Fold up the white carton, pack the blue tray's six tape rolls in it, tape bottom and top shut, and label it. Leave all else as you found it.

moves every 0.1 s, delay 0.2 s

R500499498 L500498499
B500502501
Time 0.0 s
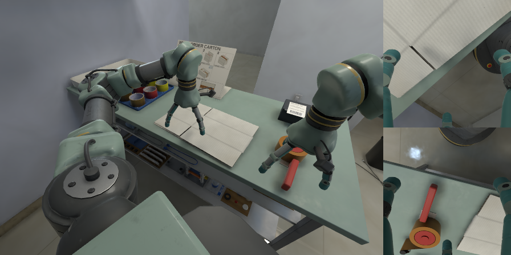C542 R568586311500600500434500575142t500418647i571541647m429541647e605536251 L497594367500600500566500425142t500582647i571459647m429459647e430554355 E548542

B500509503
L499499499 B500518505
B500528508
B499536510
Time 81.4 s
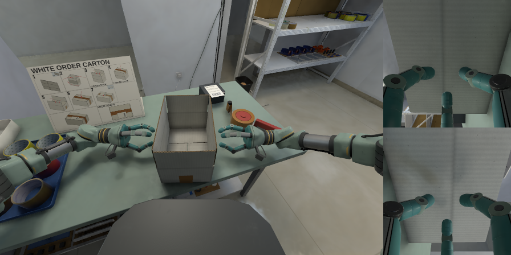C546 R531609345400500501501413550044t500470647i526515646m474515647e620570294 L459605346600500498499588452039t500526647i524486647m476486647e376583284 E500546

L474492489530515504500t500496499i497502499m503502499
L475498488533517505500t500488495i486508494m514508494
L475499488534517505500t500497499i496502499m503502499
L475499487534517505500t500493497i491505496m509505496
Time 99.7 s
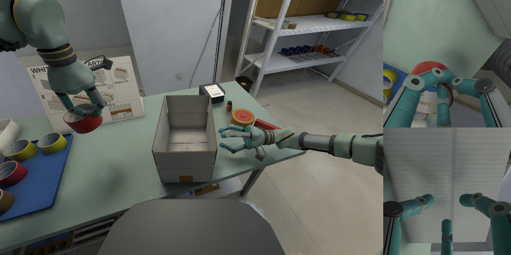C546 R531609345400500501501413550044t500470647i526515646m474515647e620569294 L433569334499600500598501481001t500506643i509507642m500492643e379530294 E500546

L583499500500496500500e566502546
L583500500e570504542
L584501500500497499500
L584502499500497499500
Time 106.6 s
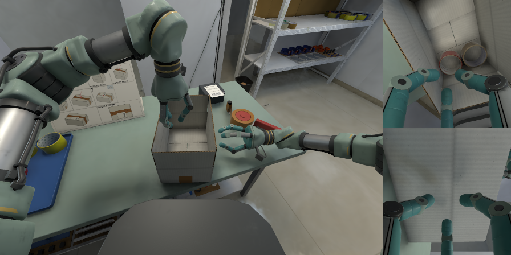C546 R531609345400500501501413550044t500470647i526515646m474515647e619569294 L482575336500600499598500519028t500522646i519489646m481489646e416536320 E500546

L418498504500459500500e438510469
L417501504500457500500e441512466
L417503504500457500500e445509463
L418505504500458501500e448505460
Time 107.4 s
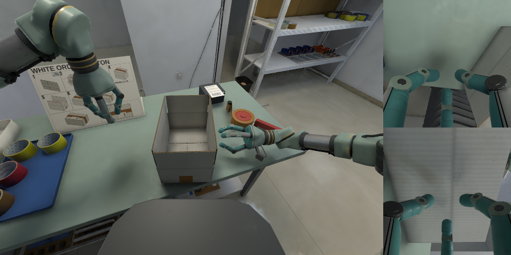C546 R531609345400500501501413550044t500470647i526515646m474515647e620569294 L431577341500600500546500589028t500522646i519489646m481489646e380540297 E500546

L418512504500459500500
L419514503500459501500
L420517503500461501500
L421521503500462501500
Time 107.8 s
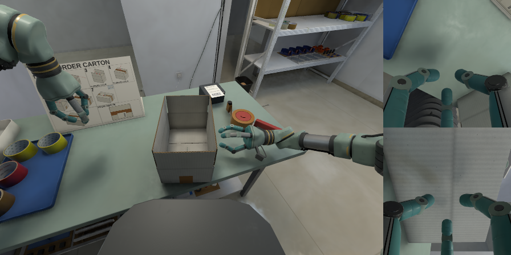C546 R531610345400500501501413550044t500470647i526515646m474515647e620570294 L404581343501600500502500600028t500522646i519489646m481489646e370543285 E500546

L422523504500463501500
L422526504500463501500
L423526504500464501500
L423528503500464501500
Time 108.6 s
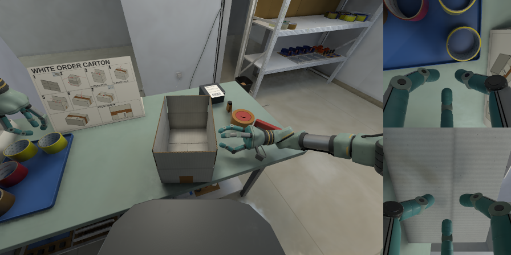C546 R531610345400500501501413550044t500470647i526515646m474515647e620570294 L354598346501600500428501570028t500522646i519489646m481489646e365551277 E500546

L467526501500485501500
hold
hold
hold
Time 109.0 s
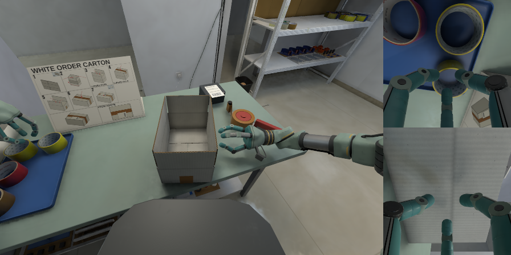C546 R531610345400500501501413550044t500470647i526515646m474515647e620570294 L341609347501600499415501553028t500522646i519489646m481489646e368554282 E500546

hold
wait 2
L503498500
hold
hold
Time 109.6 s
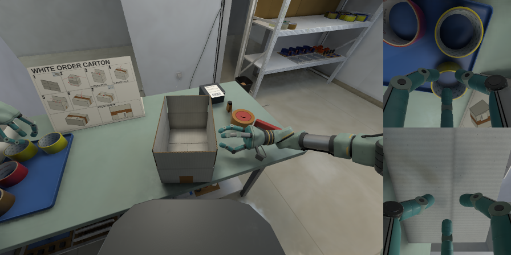C546 R531610345400500501501413550044t500470647i526515646m474515647e620570294 L340609347500600500415500553028t500522646i519489646m481489646e368554282 E500546

L502498499
L502498499
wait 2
L502510500
L502522501
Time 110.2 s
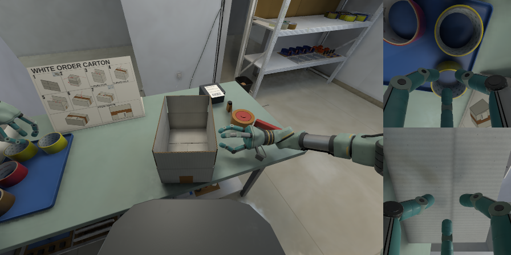C546 R531610345400500501501413550044t500470647i526515646m474515647e620570294 L341609347500600500415500553028t500522646i519489646m481489646e368554282 E500546

L502530502t500494498i493504497m507504497
L501530502t500498500i498501500m502501500
L501526501501500501500t500493497i490506496m509506496
L501522499t500500501i500500501m499500501
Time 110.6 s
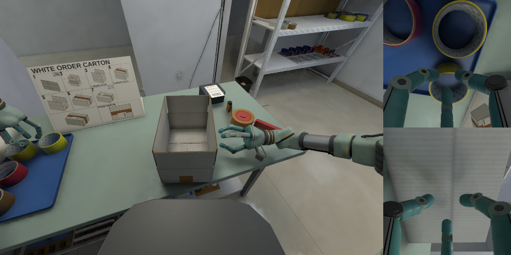C546 R531610345400500501501413550044t500470647i526515646m474515647e620570294 L341614348500600500415500553026t500521646i518490646m482489646e369557283 E500546

L502513499t500498501i498501501m501501501
L501506498t500499502m500500503
L501501499500500500500t500497500i498501501
Lt500496500i497502500m503502500
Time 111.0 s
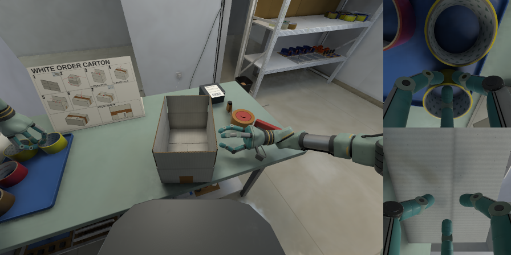C546 R531610345400500501501413550044t500470647i526515646m474515647e620570294 L341622348500600500415500553017t500517646i513492645m486492645e370561283 E500546

Lt500495500i496502500m505503499
Lm505503500
Lt500497499i495503498m505503498
Lt500487492i483510488m518510488
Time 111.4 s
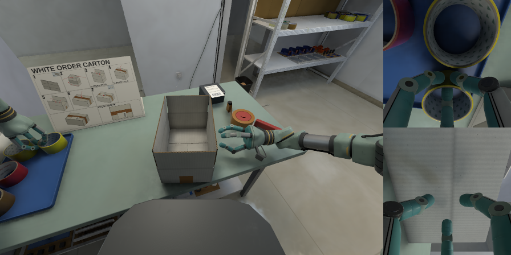C546 R531610345400500501501413550044t500470647i526515646m474515647e620570294 L341623348500600500415500553009t500512646i510494646m489494646e370561284 E500546

Lt500479486i473515479m527515478
L501496498i476512481
L502485498t500480487i476509482m528518475
L503471498t500480487i475509480m525520476
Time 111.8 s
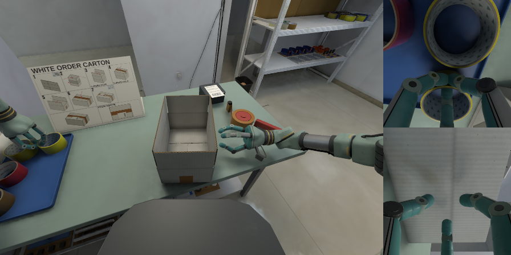C546 R531610345400500501501413550044t500470647i526515646m474515647e620570294 L341623348500600500415500553000t500507644i505502642m493494645e370561284 E500546

L511452498t500480486i474508479m523522476
L521438498500499500500t500481487i473507480m520523478
L537435497500498500500i474506481e494478492
L551439496500497500500t500482488m519522479
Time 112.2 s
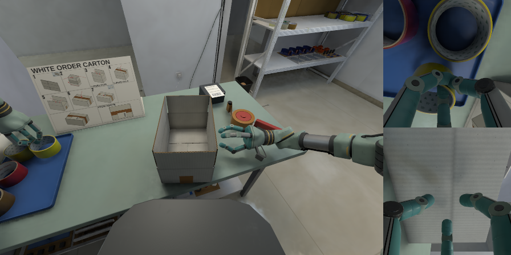C546 R531610345400500501501413550044t500470647i526515646m474515647e620570294 L342614348500600500415500553000t500506643i507505641m499492643e368556281 E500546

L562446495500496500500i474505482m518522480
Re498500502 L567450495500496500500m518521481e499479498
L571454495500496499500t500483489i475504483e502475503
L573457495499497499500i475504483m517521481e506473508
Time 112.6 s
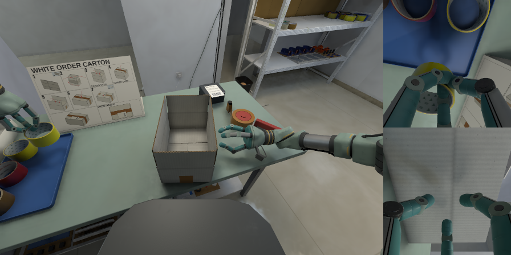C546 R531609345400500501501413550044t500470647i526515646m474515647e620569294 L355597348499600501414499550000t500506643i507506641m499492643e366551279 E500546

L576461495499497499500i475503484m516521482e509476512
L577465495499497499500t500484490i475503484m515521483e512478516
L578468495500497499500t500485490e516478522
L579469494500497499500i475502485m514521484
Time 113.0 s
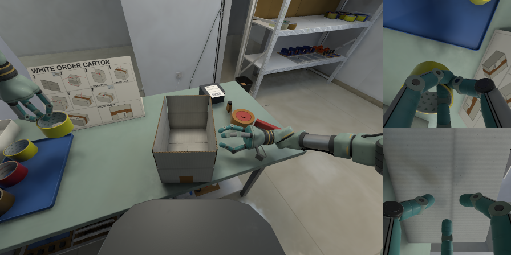C546 R531609345400500501501413550044t500470647i526515646m474515647e620569294 L381582346499600500412499547001t500506643i509507642m500492643e367542280 E500546

L579472494500497500500t500485491m513521485
L580474494499496500500e527481532
L581479495t500486491m512521485
L581484495500497499500t500486491i475501485m511521486
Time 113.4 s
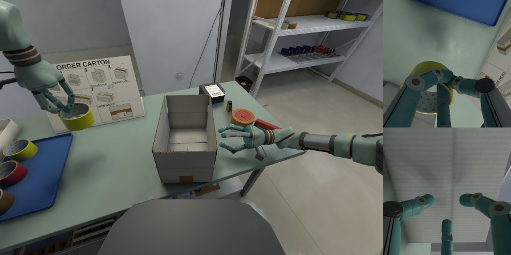C546 R531609345400500501501413550044t500470647i526515646m474515647e620569294 L406572345499600501410499543002t500506643i509507643m500492643e373535288 E500546

L582490495500497499500t500487492m510521487
L582495494500497499500i477501487
L583498494500497499500e548498541
L583499494500497499500m510520487
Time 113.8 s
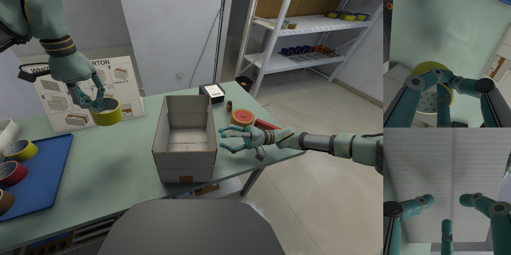C546 R531609345400500501501413550044t500470647i526515646m474515647e620569294 L432568343499600500408499540002t500506643i509507643m499492643e385533300 E500546

L583500495t500488493i478500488m509520488
L583500494500498499500
L583500495500498499500
L583501495500497500500
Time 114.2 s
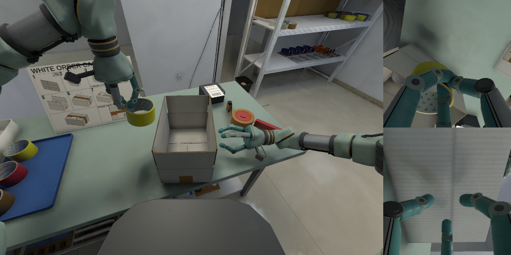C546 R531609345400500501501413550044t500470647i526515646m474515647e620569294 L455568342499600500407499538002t500506644i510507643m499492644e397532310 E500546

L583501495t500488493i479500489m508519489
L578501494500498500500
L556500495t500489493
L531500496501499499500
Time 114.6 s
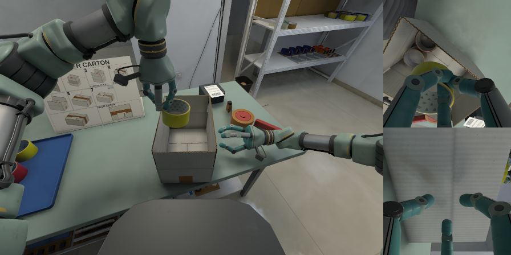C546 R531610345400500501501413550044t500470647i526515646m474515647e620569294 L485568341499600500406499535002t500506644i510507643m499492644e425532321 E500546

Li480499490m507519490
hold
Lt500488493i479500489m508519489
L499499499500500499500
